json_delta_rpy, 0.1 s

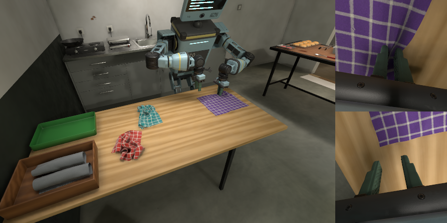R 435 -147 105, 1 5 -100, 100 0 1, 35. L 442 53 14, 0 -6 -100, -100 0 0, 12. Base. Camera 1365 -726 681, -76 27 -59, 36 93 -4

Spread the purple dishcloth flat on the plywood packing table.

{"left": {"grip": 0.14}}
